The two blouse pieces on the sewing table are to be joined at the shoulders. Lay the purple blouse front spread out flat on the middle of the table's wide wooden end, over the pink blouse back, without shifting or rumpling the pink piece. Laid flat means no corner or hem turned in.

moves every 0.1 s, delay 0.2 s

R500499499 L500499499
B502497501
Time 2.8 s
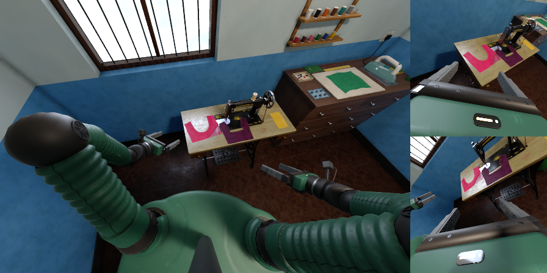C559 R573648306454564562588543521110e563541246 L450664354540559570588496453110e433550283

B506488504
B512476509
B518465512
B523456515
B527450518
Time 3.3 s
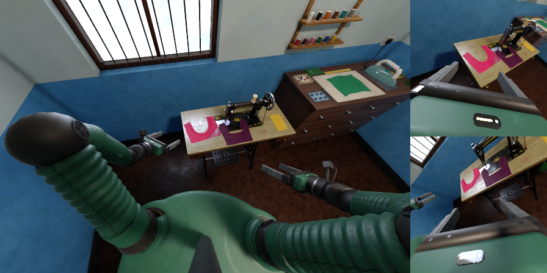C559 R575647306455564562588542521110e565541246 L452664354541558570588496453110e436550283

R504500500 L504498500 B528447519
B528447519
B527449518
B525455516
B521462513
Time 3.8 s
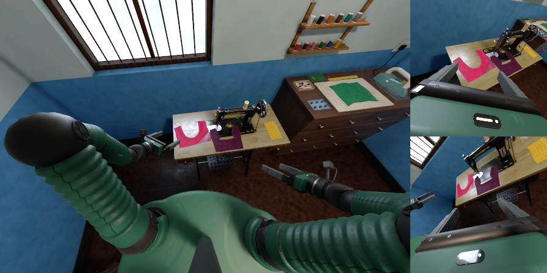C559 R574648306454564562588543521110e563541246 L450664354540559570588497453110e433550283

B515471510
B509482507
hold
hold
hold
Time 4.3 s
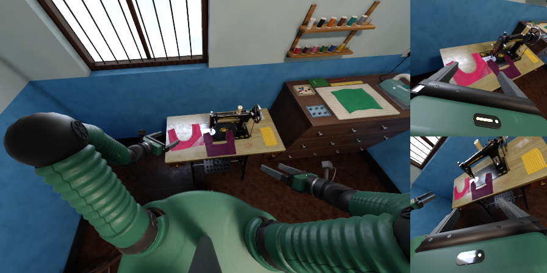C559 R571649306454564562588543521110e558540245 L447664353540559570588497453110e429550282

hold
hold
hold
hold
hold
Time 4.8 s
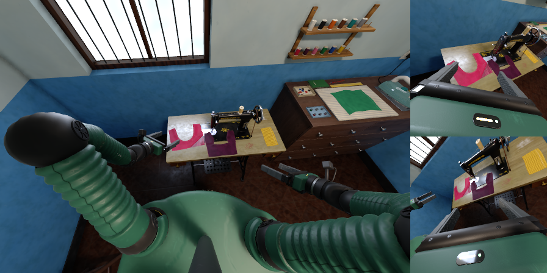C559 R574648306454564562588542521110e563541246 L450664354540559570588496453110e434550283

hold
hold
R500501504 L502501501
R501505511501500499496 L505504503500500500496
R501512522502500497500 L510509506500501500500
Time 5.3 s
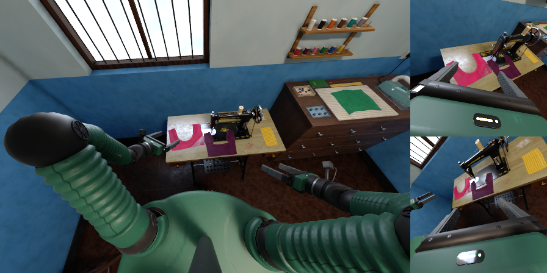C559 R573648306454564562588543521110e563541246 L450664354540559570588496453110e434550283

R501518531503500496490 L515513509500501500490
R498524539503499496500 L519516512501501500500
R495529544504499496488 L522518512501501501487
R490531544504500495500 L524520512501501501500
R486531542504501494484 L525520511501501500483
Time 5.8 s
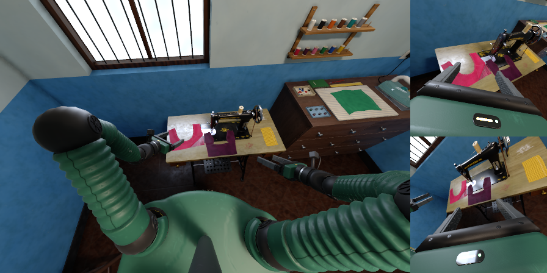C559 R573658322456564564590537524091e572544254 L457671359541558570587496451091e434554291

R482531540504500494500 L525522512501501500500
R480532539505500494482 L525523514500501500481
R482532540505500494500 L525523515500501500500
R487532542504500494484 L524522515501501501483
R489532543504500494500 L524522515501502501500
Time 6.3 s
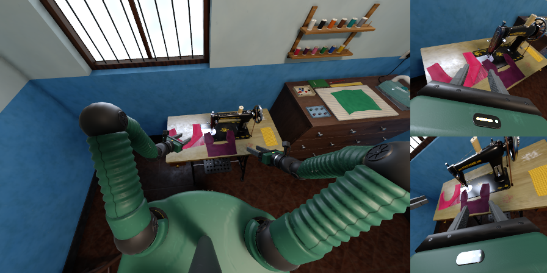C559 R564675344461563568592527527054e585556273 L470683366543558569586497449052e438565304

R489532543504500494488 L524522515501502500487
R489531544505500494500 L524523515
R489531544505500494496 L523524516500501500496
R489532543505500493500 L523525517500501501500
R489532542505500493500 L523525518501502501500
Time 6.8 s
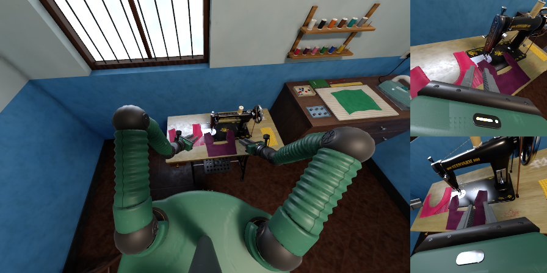C559 R559691365465561571594518530028e586575293 L482695374544558569585498447025e445578315

R490529538506500493500 L521524517
R492525532505500493500 L517521516501501500500
R495518522504501494500 L512515512501501500500
R496510513503501496500 L507509508
R498503505502500497500 L503503503
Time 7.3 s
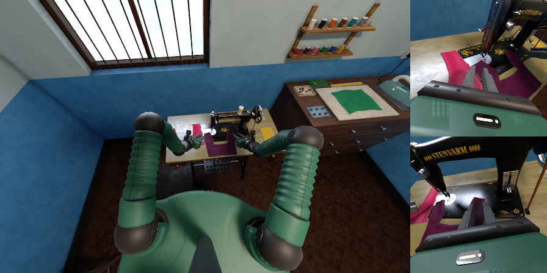C559 R553709387471558576594504533024e578594308 L494709384546557568583499444021e452593321

hold
hold
L499498499
hold
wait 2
R500497499 L499497499
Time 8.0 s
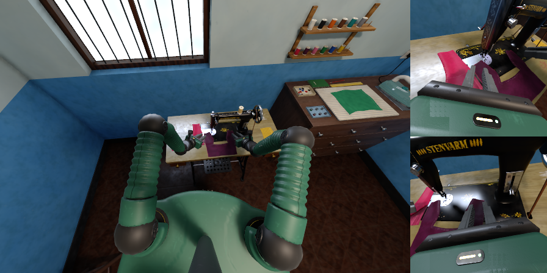C559 R552711389473558577595500533024e575598310 L496711386546557568583500444021e453596322

hold
hold
hold
R497499503 L503499503500501500500
R494500509500501500500 L507500508
R491502515 L512503513500501500500
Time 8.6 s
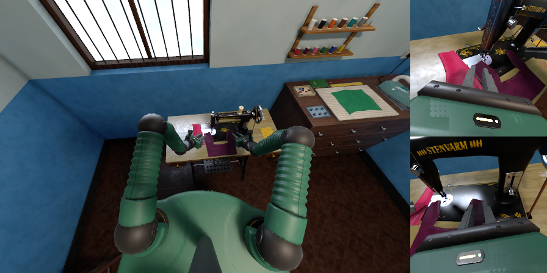C559 R553711389474558577595500533024e575598310 L495711386546557568583500444021e453596322

R489505518500502500500 L514505517500501501500
R489508518 L514508517500502501500
R490511515501501500500 L511511514
R493511510501501500500 L507512508
R496510505 L504510504
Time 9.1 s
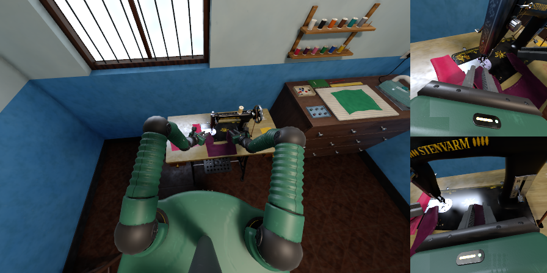C559 R549713396475558578595500531024e571602313 L501713392547557567582500442021e456601323

R498508501 L502508501
R499506500 L500506500
R500503499 L499503500
R500502499 L499503499
hold
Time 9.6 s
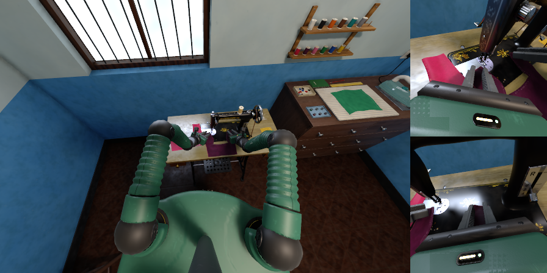C559 R546719400475557578595500530024e569609315 L504719396548557567581500442021e457607324

R500502499
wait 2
L499501499
R500502499499500500490 L499500499499500500490
R500502499499500500490 L499500499499500500490
R500503499499500500490 L499501499499500501492
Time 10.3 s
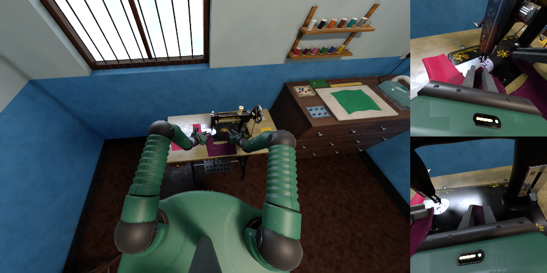C559 R546719401475556579595500530024e569610315 L504719397548557567581500442021e457608325

R500502498499500500493 L500500499500500501495
R500502498499500500493
R500501498 L500499499500500500495
R500501498499500500495
hold
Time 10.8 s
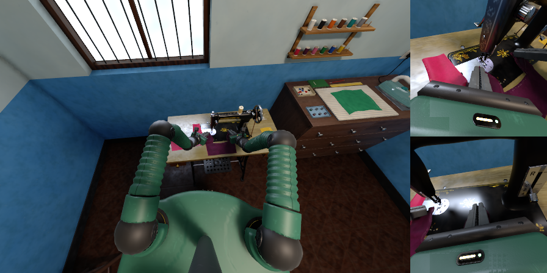C559 R546719401475556579595500530004e569610315 L504719396548557567581501442002e458608325

hold
R500493496 L499492496
R499484492500500500500 L499484491
R499470486 L500471486
R499460481501499500500 L500461481
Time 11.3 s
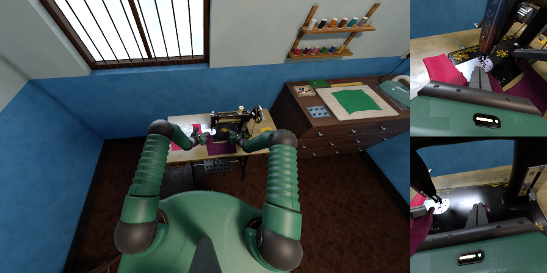C559 R546718399475557578595501530002e569608314 L504718395548557567581500442002e457606324

R499453479 L500454479
R499451480500498500500 L500451480
R499450482500497500500 L500450483500500499500
R500449484500497500500 L501450485
R499449484500497500500e507459472 L501449485
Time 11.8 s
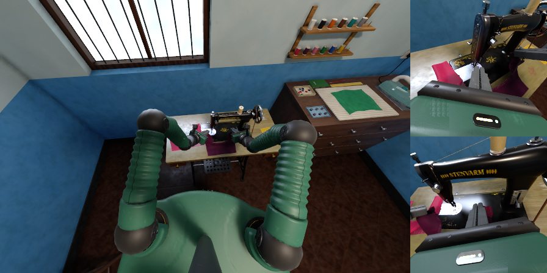C559 R546697390474556578595500531002e569588309 L504697386547557567581501442002e458586318

R497450484500497500500e506462470 L499449484
R487454486500495501500e499466473 L489454484500500500500
R475461488500494501500e491473478 L476461486500499500500
R461475493500494500500e485484490 L462476489500497500500
R450489497500494500500 L452490492500496500500
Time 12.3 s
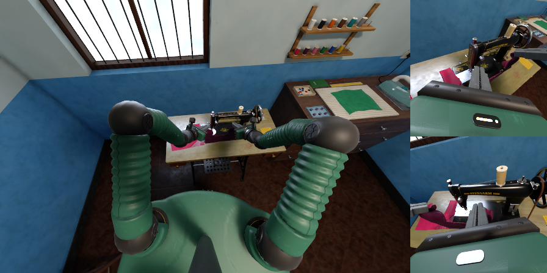C559 R543672383469556577593500537002e570566295 L500672378547557567582500443002e454564304

R446498500499494500500 L448498494500496499500
R446501501499493500500 L448501495500496499500
R447501500500493500500 L448501495500496500500
R448500498501494500500 L449501494500496500500e474500495
R448500498500494500500 L449501493500496500500e474501494
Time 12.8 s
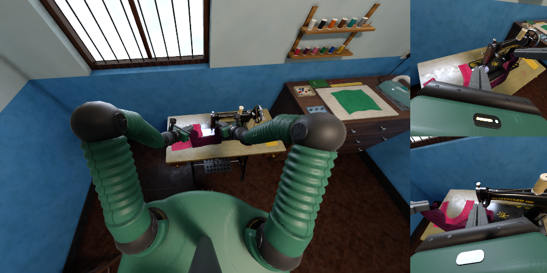C559 R518669382461557572588500547002e560562294 L476669374542557571586500448002e444557297

R448500499500494500500e468506506 L450501494500496500500e476502495
R453501499500495500500e463505504 L454501495499496500500
R460500499500496500500e468504502 L461501495499496500500
R472499499500497500500e479504501 L473500496
R484499499500498500500 L485499497
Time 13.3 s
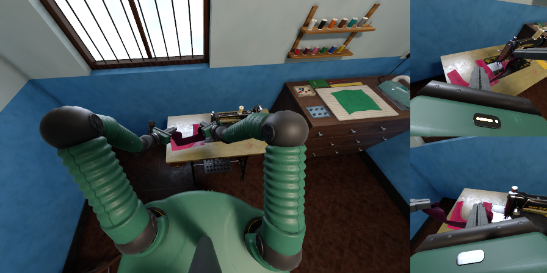C559 R492670382454557568583501556002e545565298 L451670371537557573589500455002e432557294

R494499499 L494499498500499501500
hold
L501498499
hold
hold
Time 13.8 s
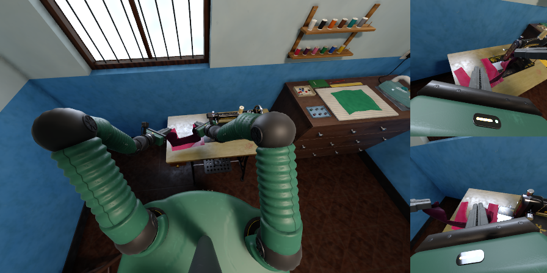C559 R485670382452557567581500558002e539566298 L445670371535558574590500457002e429558293

hold
hold
R502498499 L502498499
hold
L502499499
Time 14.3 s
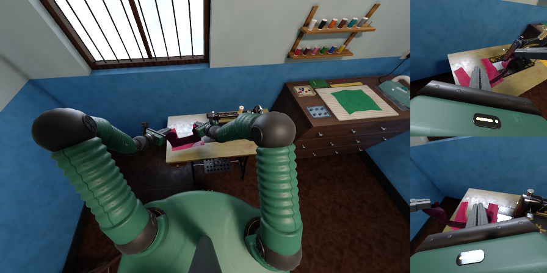C559 R485670382452557567581500558002e539566298 L444670371535558574590500457002e428558292

hold
L501498499
hold
hold
hold
hold
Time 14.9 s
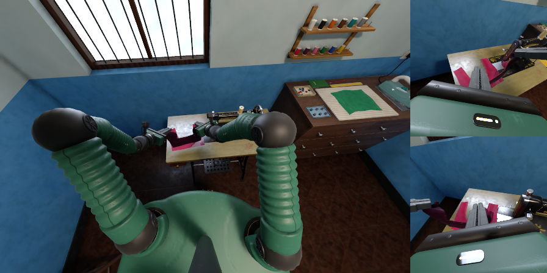C559 R485670382452557567581500558002e539566298 L445670371535558574590500457002e429558293

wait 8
R501505499 L501504499
R500513500500500499500 L500512500501500500500
R499523505 L499522505
R497530511501501500500 L498530511
R495531521501502500500 L495531521
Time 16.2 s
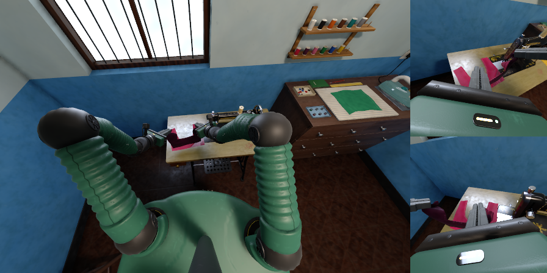C559 R485674383453558567581500558002e538568300 L444674371535557574590500457002e427560295

R493527529500503500500 L492526529
R492524533500504500500e484535515 L491523533
R492523533501504500500e482537513 L491523533
R492525532501503500500e485540512 L491525531
R493527530500503500500 L492527530
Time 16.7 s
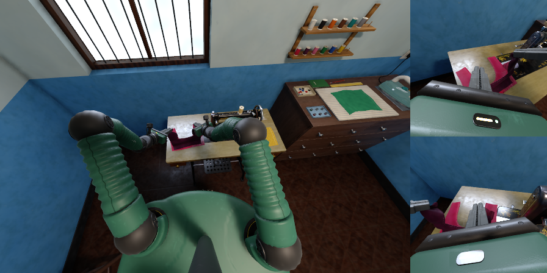C559 R482688394455558568584500555002e532584308 L442688383536557574590500456002e423575307

R493529529500503500500e486546508 L492528530
R493529529501503500500 L492529529
R493529527502503501500 L493529526502499500500
R494528523503503502500 L494528523503499499500
R497524517503502502500 L495525517
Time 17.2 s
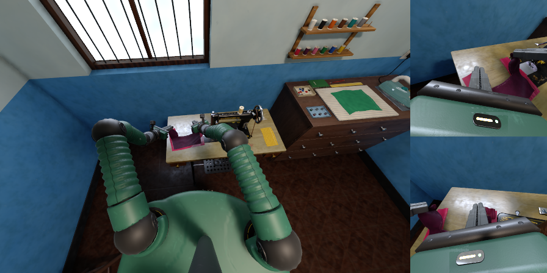C559 R477706413459558571586500550002e526607313 L437706401536557574590500456002e420594315

R498520510503501501500 L497521510502499500500
R500515504 L499515504
R501511500 L500510501
R502506498 L500506499500500500500
R501503498 L501504499
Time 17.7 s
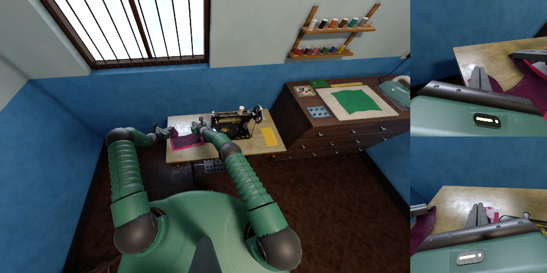C559 R475718419460555573587499549002e526630313 L435718407536554576590500457002e419612318

hold
R501500498 L501499499
hold
hold
R501498499500500500500
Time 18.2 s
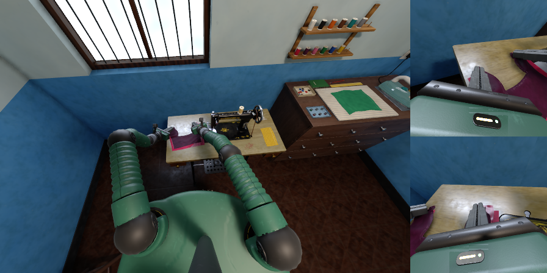C559 R475720420460554574587499548002e526634312 L435720408536554576590500457002e419614319

hold
hold
hold
R501499498500500500524 L501499499500500500521
R501499497
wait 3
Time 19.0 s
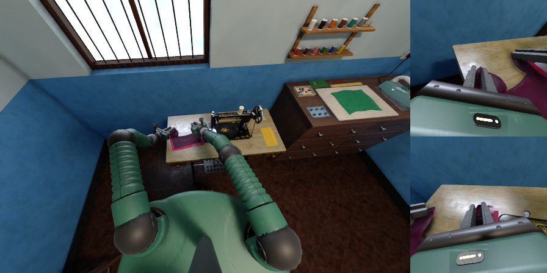C559 R475720420460554574588499548025e526634312 L435720408536554576590500457023e419614318

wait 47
L501499499500500500503
R501493497 L501494498
R501487496 L501486497
R501474492 L502473493
R504463486500499501500 L505463486
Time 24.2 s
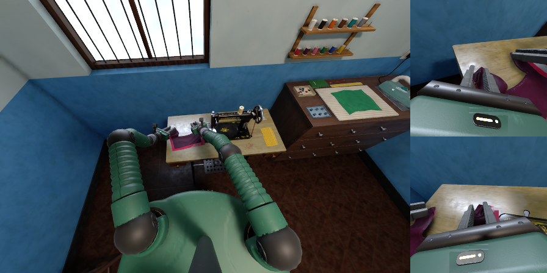C559 R476719419460554574588499548026e526632312 L435719407536554576590500457026e419614318

R508459476500497500500 L507460476
R511463467499496500500 L509463468
R512467462499495500500 L510467462
R513470461500494500514 L510470460500500500514
R516473461500494500500 L507473458
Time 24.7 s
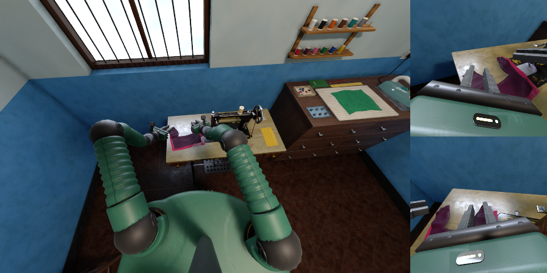C559 R479702408457554572586500552026e526606313 L437702396536554576590500457026e419595314

R519475461499494500526 L505474457499501500527
R522477461498494499500 L502476456
R523478462498494499516 L500478455498501500515
R523481465498494500500 L498481458
R521483469499495500500 L499483463499501500500
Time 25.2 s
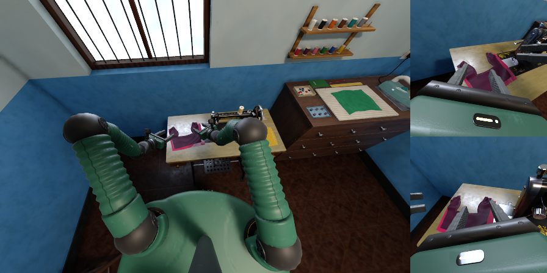C559 R489689388451556567580499560067e532584308 L439689374535555575590500457067e419576305

R515488477499496500500 L499488472
R509492485499497500500 L500492482499500500500
R505496493 L500495491
hold
hold
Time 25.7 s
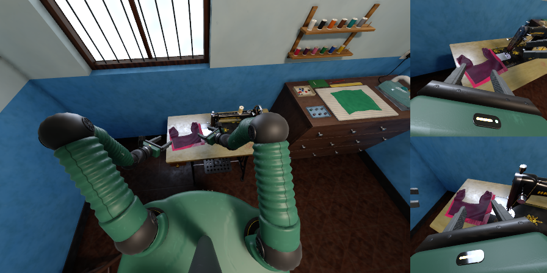C559 R497683376447557563576500565070e540573303 L438683360535557574590500457069e419567298

hold
hold
R501498498
hold
hold
hold
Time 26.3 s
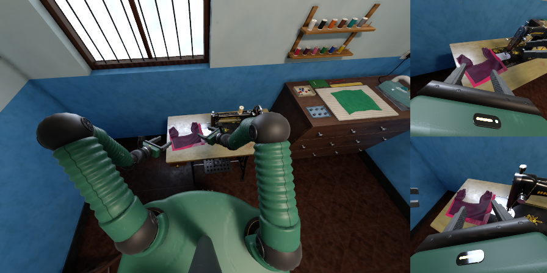C559 R497683376447557562576500565070e541572303 L438683360535557574590500457069e419566297

hold
hold
hold
hold
hold
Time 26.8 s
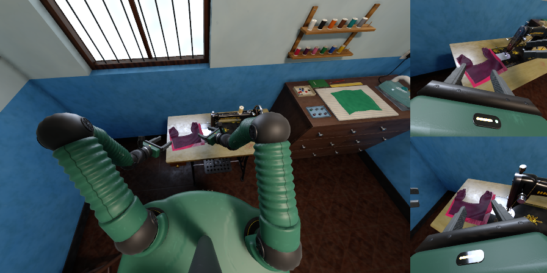C559 R497683376447557562576500565070e541572303 L438683360535557574590500457069e419566297

hold
hold
hold
hold
hold
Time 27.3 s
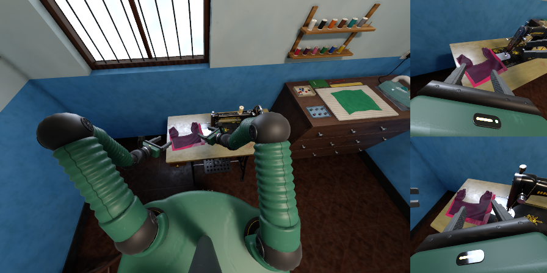C559 R497683376447557562576500565070e541572303 L438683360535557574590500457069e419566297

done
